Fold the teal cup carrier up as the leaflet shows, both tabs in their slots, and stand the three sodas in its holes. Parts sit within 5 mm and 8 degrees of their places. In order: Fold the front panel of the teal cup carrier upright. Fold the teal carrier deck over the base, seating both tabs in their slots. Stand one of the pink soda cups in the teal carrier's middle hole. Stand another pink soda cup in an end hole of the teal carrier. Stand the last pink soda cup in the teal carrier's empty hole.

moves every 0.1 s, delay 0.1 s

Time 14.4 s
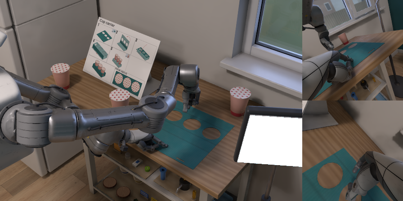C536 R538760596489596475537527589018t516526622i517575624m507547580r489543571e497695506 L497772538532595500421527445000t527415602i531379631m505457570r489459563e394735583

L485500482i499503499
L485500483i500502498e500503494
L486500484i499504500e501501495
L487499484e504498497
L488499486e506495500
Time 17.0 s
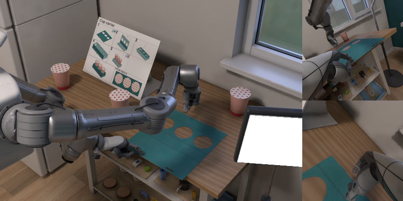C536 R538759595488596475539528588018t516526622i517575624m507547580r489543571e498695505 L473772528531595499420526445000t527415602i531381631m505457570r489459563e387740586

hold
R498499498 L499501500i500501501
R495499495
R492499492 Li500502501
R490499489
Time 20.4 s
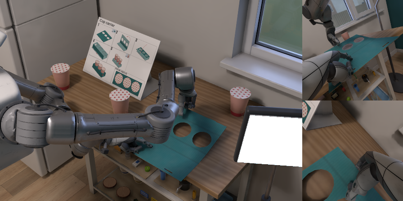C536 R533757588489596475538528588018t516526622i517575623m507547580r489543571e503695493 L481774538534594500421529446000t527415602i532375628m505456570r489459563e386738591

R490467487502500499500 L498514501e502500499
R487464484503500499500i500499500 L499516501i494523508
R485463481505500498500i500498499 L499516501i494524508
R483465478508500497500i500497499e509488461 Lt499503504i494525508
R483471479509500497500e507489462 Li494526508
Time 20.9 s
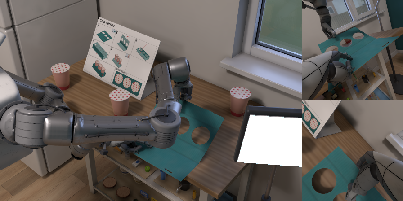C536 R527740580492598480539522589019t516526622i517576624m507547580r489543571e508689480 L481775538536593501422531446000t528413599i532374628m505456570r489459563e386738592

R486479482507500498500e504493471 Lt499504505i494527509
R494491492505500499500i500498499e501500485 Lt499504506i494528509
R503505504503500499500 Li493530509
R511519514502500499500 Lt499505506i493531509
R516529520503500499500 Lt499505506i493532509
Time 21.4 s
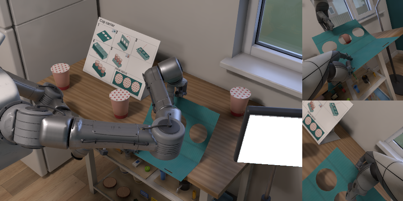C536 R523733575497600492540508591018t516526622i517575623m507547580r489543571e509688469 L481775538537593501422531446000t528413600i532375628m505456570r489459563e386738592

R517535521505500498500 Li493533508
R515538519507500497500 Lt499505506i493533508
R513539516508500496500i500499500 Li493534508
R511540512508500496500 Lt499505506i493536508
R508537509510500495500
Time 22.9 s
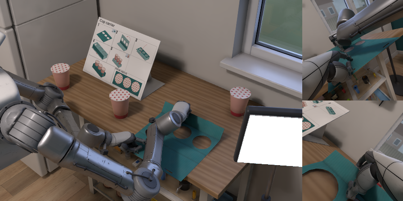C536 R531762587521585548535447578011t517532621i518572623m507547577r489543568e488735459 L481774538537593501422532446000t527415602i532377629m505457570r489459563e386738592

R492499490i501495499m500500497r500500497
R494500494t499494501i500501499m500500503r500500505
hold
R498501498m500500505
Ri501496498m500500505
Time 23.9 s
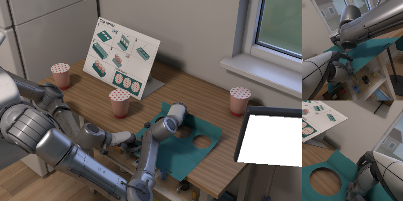C536 R527761581523583551534444576021t516527622i516582625m507546583r489543571e485738452 L481774538537593501422532446000t527415603i532378630m505457570r489459563e386738592

R488504488487499506500i502485495
R489506489485500507500i503483494m500501501 Lt499504504
R492506492484500508500i503483494m500501500
R494505494483499508500
R496504495482499508500m500500498 Lt499504503
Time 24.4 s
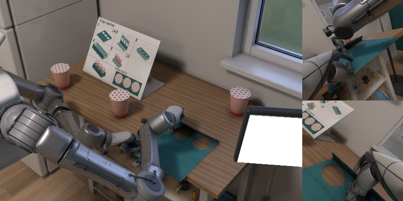C536 R522763576514594533539465585017t516527622i518572622m507547583r489543571e494726451 L481774538537593501422532446000t527415603i532378630m505457570r489459563e386738592

R497505496483500507500i501495499m500500498
R497505497483500507500i500498500
R497507497483500508500i500500501
R498507498485500507500i499501501
R498506499488500505500i499502502
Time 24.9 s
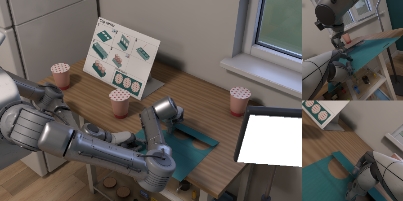C536 R520766572501600503541497591015t516526622i519568621m507547580r489543571e502712460 L481774538537593501422532446000t527415602i532378630m505457570r489459563e386738592

R499505499492500503500i499503502
Ri499504503
R499503499i499505503 L497516500
R501499501i499505504e502495503 L497514501
R503492504i498506504 L497513501
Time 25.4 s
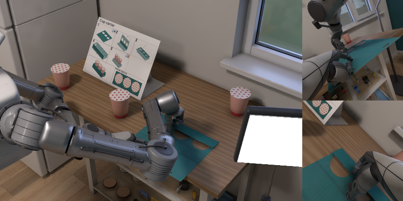C536 R520767572496600491541510591016t516526622i518570621m507547580r489543571e504708465 L481774538537593501422532446000t527415602i532377630m505457570r489459563e386738592

R505484506i498507504 L497511500i492535507
R506479509 L497510500
R509478513 L497508500t499502503
R512481516501500500500i500501500 L496507500
R513484518503500499500i500500499 L496506500t500499499
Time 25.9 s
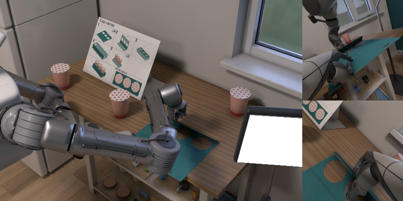C536 R523759576496599491540510591019t516526622i517578626m507547580r489543571e505703469 L481774538536593501422530446000t527417604i531379630m505457570r489459563e386738592

R511491516503500498500i500498498 L496505500t501498497
R508500511 L497504500i495532505
R504504506i500498499 L497505500i495529504
Li496527504
Li496526503
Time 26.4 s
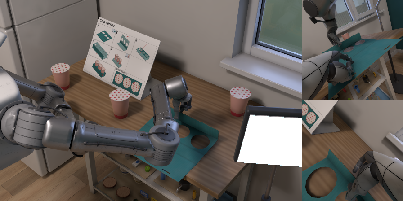C536 R528756583497600494541507591018t516527622i517576624m507547580r489543571e505701475 L481772538535594500421529446000t527415602i529387633m505457570r489459563e387737592

R499500500 Li497523503
Li497522504
R503501497 L496505500i497521504
R510502490499500501500 L493501499i497520504
R514503485498500501500 L493495499
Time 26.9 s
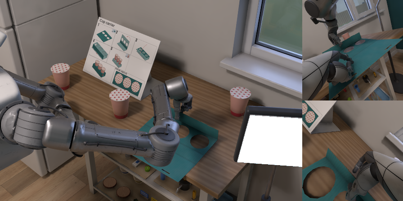C536 R530757582497600494541507591018t516527622i517575624m507547580r489543571e505702475 L480772538534594500421529445000t527415602i529389634m505457570r489459563e387737592

R515504484 L495490499i497519503e505494503
R514506488499500500500 L497486499i498513501
R512509493499500501500 L498481500i500504500
R508513498 L499483500t500499499i502490498
R504515502 L500491500i503484497
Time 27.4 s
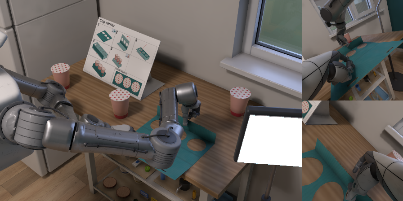C536 R538761576495599491540510591018t516527622i517575624m507547580r489543571e505702472 L479764538531595499420526445000t527416602i527402636m505457570r489459563e388735593

R503512504 L500497499i503485497
R504505506 Li502487497
R506500509 L500499499i501491497
R509499512
R511500514499499499500
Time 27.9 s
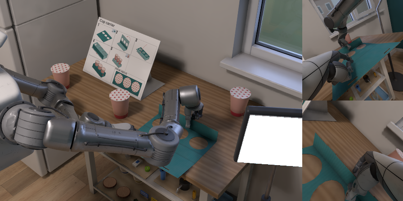C536 R541765579495599491540510591018t516527622i517575624m507547580r489543571e504703476 L480763538531595499420525445000t527415602i531383631m505457570r489459563e389734593

R511499515 L500499500
R511498515
R511498515 L500499499
R511499514
R511499515 L500499499
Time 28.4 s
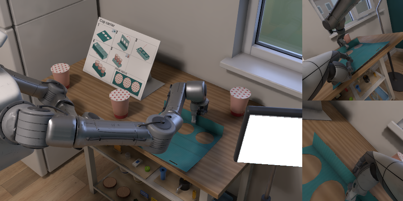C536 R549765588495599490540511591018t516527622i517575624m507547580r489543571e501701492 L480763537531595499420525445000t527415602i531382631m505457570r489459563e390734592

R510499513
R507498510500499499500 L500499500
R502495504
R496489497
R491482494e507493486
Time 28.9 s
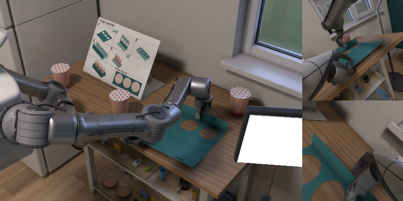C536 R552764592496599490539511592018t516527622i517575624m507547580r489543571e499699500 L481763537531595499420525445000t527415602i531382631m505457570r489459563e390734592

R489475496e507489487
R486470500e506488492
R483469502e505488493
R477473501 L499499500
R470482497
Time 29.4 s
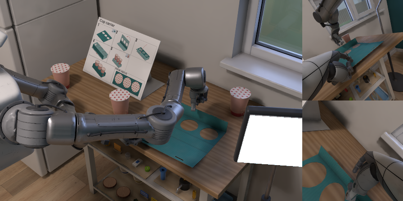C536 R544750591496599490539510592018t516527622i517575624m507547580r489543571e504693490 L481763537531595499420525445000t527415602i531382631m505457570r489459563e390734592

R473491496
R485496497
R496499499500500501500
hold
hold
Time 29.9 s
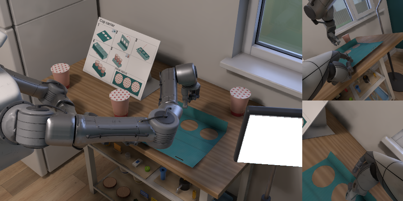C536 R537748590496599490539510592018t516527622i517575624m507547580r489543571e505694486 L481763537531595499420525445000t527415602i531382631m505457570r489459563e390734592

R498498500
hold
R497498500 L498499499
hold
hold
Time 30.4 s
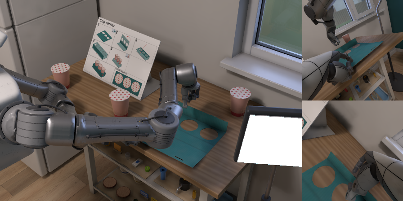C536 R537747590496599490539511592018t516527622i517575624m507547580r489543571e505694487 L481763537531595499420525445000t527415602i531382631m505457570r489459563e390734592

hold
Rt500499501i500501502m500500501
Rt498494506i500509508m499501512r500499505
Rt496481512i502523512m498510534r499501526
Rt494470510i506530508m499540549r498529553
Rt495473504i506524502m500556540r498559552
Ri506512499m502546518r501558529
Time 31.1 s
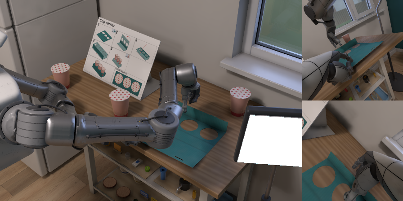C536 R537747590496599490539511592070t510502635i521605636m505571627r488557617e505694487 L481763537531595499420525445000t527415602i531382631m505457570r489459563e390734592

Rt499492498i503504499m501526502r501539506
Rm501513499r501519498
hold
R498504499499500500500m500504500 L498502499
R498514499496499502500 L497507497
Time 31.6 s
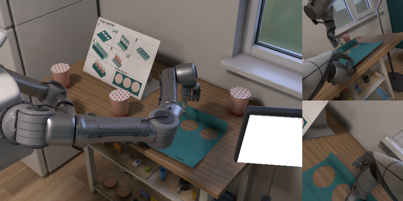C536 R537747590496599490539511592104t509490633i525608636m507612635r488613631e505694487 L481763537531595499420525445000t527415602i531382631m505457570r489459563e390734592

R497521499493498503500 L497512496e499502498
R497523499492498503500 L498515498
R496520497493499502500 L498515499
R494513494496499501500 L498513500
R493506492498499500500 L497513499
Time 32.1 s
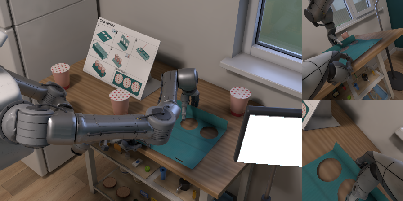C536 R536758589491597479536523591104t509490633i525608636m506613635r488613631e503696493 L480771536531595499420525445000t527415602i531382631m505457570r489459563e389736591

R493502492 L495516498
R493500492i500504499 L495515499i500502501
R493501492i500503499
R495499493500499501500i501501500 L499508501i498508504
R497494496502498500500i502497501 Li498510505e503497501
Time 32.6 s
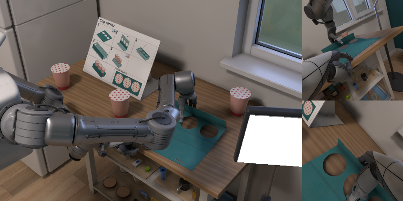C536 R533759585492597478535523591104t509490633i523617633m506613635r488613631e503697489 L479775535534594500421529446000t527415602i533374627m505457570r489459563e386739590

R497487495504497499500i503494502 Li497511505
R497480493506495498500i503493503 Li497513506
R494476488506494498500i502492503 L500506502i497510504
R489475482507494498500i502491503e508491468 Li496511505
R485479477507495499500i502490504 Li496513505
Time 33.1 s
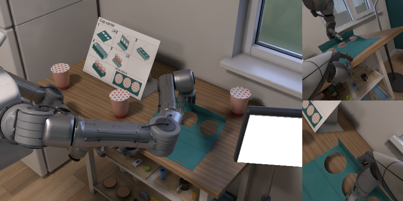C536 R532750581497599487530513595104t509489633i524619632m506613635r488613631e506695479 L479775535535594500421529446000t527415602i533374628m505457570r489459563e386739590

R482484473507495499500i502487504
R480495470505494500500i502484506 Li495513506
R479509469503494500500i503480507 Li495514506
R479518470501495501500i503476508m501498500 Li495515506
R480515472500496501500i502481505m500499500 Li495516506
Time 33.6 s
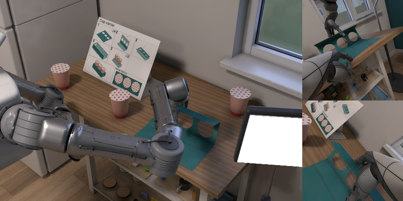C536 R523745568501600500522500597104t509489633i526613635m506613635r488613631e508694457 L479775535535594500421530446000t527415602i533375629m505457570r489459563e386739590

R482508475500497501500 Li495517506
R482502477i500499500 Li495518506
R484500480i499500500 Li495518506
R487499484i499501500 Li495519506
R491500490i500501500 Li494520506
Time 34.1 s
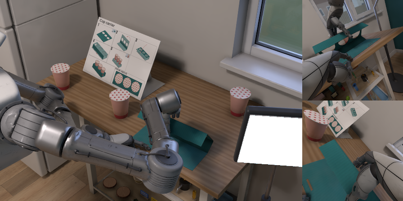C536 R514748555500600501520499598104t509490633i525607636m506612635r488613631e506695441 L479774535535594501421530446000t527415602i532376629m505457570r489459563e386738590

R495500496i501500500 Li494521506
Ri501499500 Li494522506
Li494524506
Li494525506
Ri501496501
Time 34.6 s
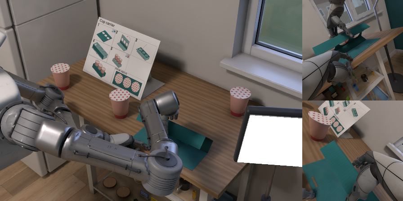C536 R514748554500600501520500598104t509490633i524610635m506612635r488613631e505695440 L479774535535594501421530446000t527415602i532377629m505457570r489459563e386738590

R498500499i501495501
R496500496i501494501
R494501493i501494502 Li493525507
R492502490i501493502 Li493526507
R491502489i501492502
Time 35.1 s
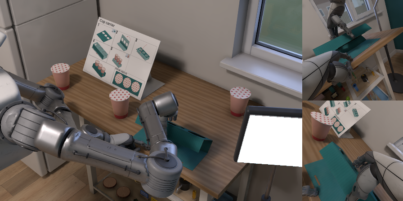C536 R512748552500600501520499598104t509490633i525610635m506612635r488613631e505695439 L479774535535594501421530446000t527415602i532377629m505457570r489459563e386738591

R491503489i501491502 Li493528507
R491503490 Li493529507
R493504491
R493505492i499494501 Li493530507
R494505493 Li493531507
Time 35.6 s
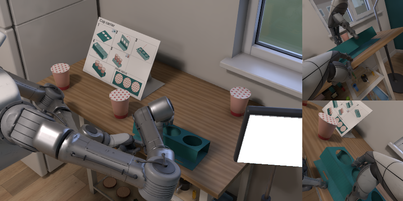C536 R508750546500600501519499598103t509490633i526605637m506612635r488613631e503694433 L479774535535594501421530446000t527415602i532378629m505457570r489459563e386738591

R495505494e499499496
R496504495e500497498 Li493532507
R497503497 Li493533507
hold
hold
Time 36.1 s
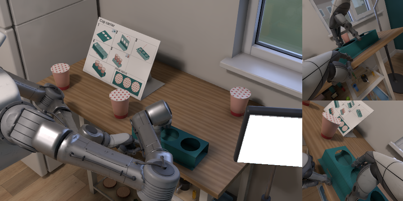C536 R506751544500600501519499598102t509490633i524603637m506613635r488613631e503694431 L479774535535594501421530446000t527415602i532378630m505457570r489459563e386738591

Li492533507
R499501499
Ri499497501m501499501
R499502500 Li493533506
R500501500
R500499500 Li493534506
R499496501i500499500
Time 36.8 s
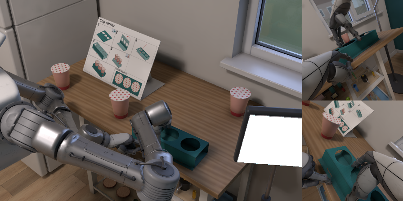C536 R506751544500600501519499598102t509490633i524603637m506614635r488613631e503694430 L479774535536593501421530446000t527415602i531379630m505457570r489459563e387738591

R499494501i500500499
R499494501i501505499
Ri501509498m500500499
Ri501509498
hold
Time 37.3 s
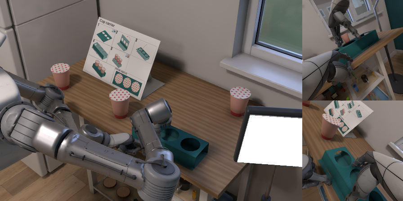C536 R506750544499600500519500598104t509490633i525607636m507612636r488613631e503693431 L479774535536593501421531446000t527415602i531379630m505457570r489459563e387738591

hold
hold
R500500500
R501501500
hold
hold
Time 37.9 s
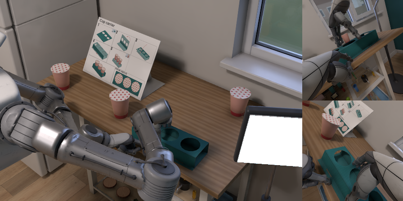C536 R507750544499600500519500598104t509490633i525612635m507612635r488613631e503693431 L479774535536593501421531446000t527415602i531379630m505457570r489459563e386738591

hold
R499486501 L498506502
R499472501 L498501502
R499465500 L499494503
R498465500 L499487503
R499465500 L499480502i496527502e509490502
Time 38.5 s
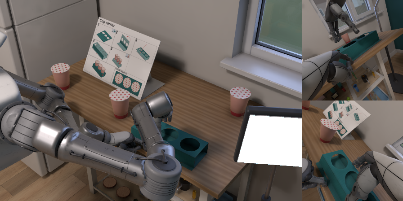C536 R507741544499600500519500598104t509490633i525612635m507612635r488613631e504687430 L480771536535594500421529446000t527415602i528390634m505457570r489459563e387738591

R499467500 L499471501i498514500e511487503
R498479500 L497463502i502488499e510486505
R498492500 L493458504i504480498e509486507
L487457509i504481497e505486511
L483456514i504487497e501486515
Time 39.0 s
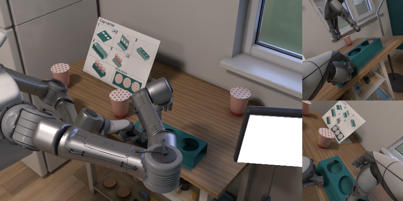C536 R507728544499600500519500598104t509490633i525612635m507612635r488613631e505680430 L478756537531595499420526445000t527415602i527398635m505457570r489459563e391732594

L481456517i503490497e499486516
L481458518e499486516
L484465514e500488512
L488475510e501491508
L493486505
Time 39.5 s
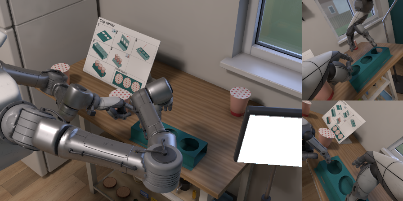C536 R507729544499600500519500598104t509490633i525612635m507612635r488613631e505680430 L469733545531595499420526445000t527415602i531381631m505457570r489459563e391724602

hold
hold
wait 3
R498499500
hold
hold
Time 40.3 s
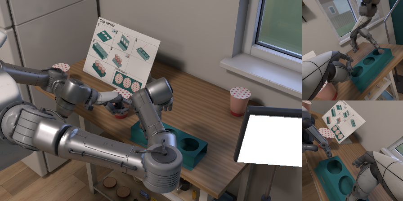C536 R507729544499600500519500598104t509490633i525612635m507612635r488613631e505680430 L468731546531595499420525445000t527415602i531381631m505457570r489459563e391724603

hold
Rt500497499i500506498m500502500
Rt498487494i500516491m500511494r500506497
Rt498479489i500524483m500521486r500516491
Rt498476484i500522482m499522483r500524483
Ri500512487m499518484r500522482
Rt499485489i500507492m500511490
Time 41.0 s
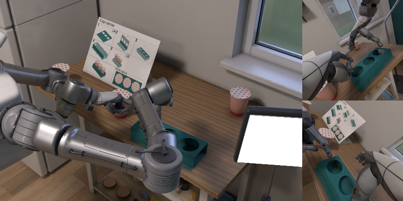C536 R507729544499600500519500598104t507477626i525638617m506635619r488633618e505680430 L468731546531595499420525445000t527415602i531381631m505457570r489459563e391724603

Rr500506493
hold
Rr500501499
Rt500499499
Lt498508512i499496498m500500504r500501501
Lt490541532i497488492m500492525r499500517
Lt483584531i495485489m500464548r498478547
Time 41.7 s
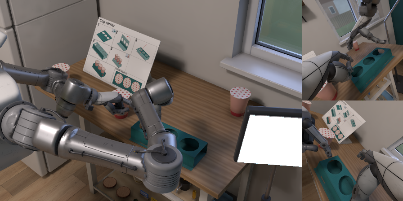C536 R507729544499600500519500598104t506461615i525642612m507643612r488643608e505680430 L468731546531595499420525445000t527416605i531380631m505457570r489459564e391724603

Lt483603506i495485488m501421543r498432554
Lt489578486i497487488m501415516r499406527
Lt495545478m501440494r502428499
Lr502467489
Lt498518488m500490495r501486492
